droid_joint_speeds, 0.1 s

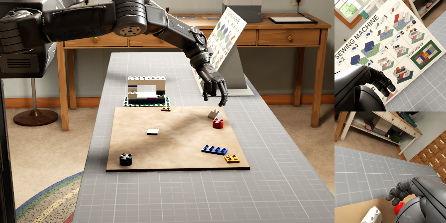R joints 102 9 -123 69 78 -79 115, 637 -109 66, 0 0 -100, 61 -79 0, 54, tips 12 6 105, 20 72 105, 5 73 105, -8 34 55, -18 33 50. L joints 122 81 -109 119 77 -69 41, 483 340 202, 0 0 -100, -100 1 0, 44, tips 13 -11 104, 20 -67 105, 5 -67 105, -9 -34 55, -18 -32 50. Torso joints 640. Base. Camera 392 -1668 565, 6 94 -32, 100 -6 0

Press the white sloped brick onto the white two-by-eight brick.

[-0.01, -0.02, -0.03, -0.05, 0.03, 0.02, -0.01, 0.33, 0.000, 0.000, 0.000, 0.000, 0.000, 0.000, 0.000, 0.000, 0.000, 0.000, 0.000, 0.000, 0.000, 0.000, 0.000, -0.01, 0.00, 0.00, 0.01, -0.01, 0.01, 0.00, 0.46, 0.000, 0.000, 0.000, 0.000, 0.000, 0.000, 0.000, 0.000, 0.000, 0.000, 0.000, 0.000, 0.000, 0.000, 0.000, 0.004, 0.000, 0.000, 0.00]
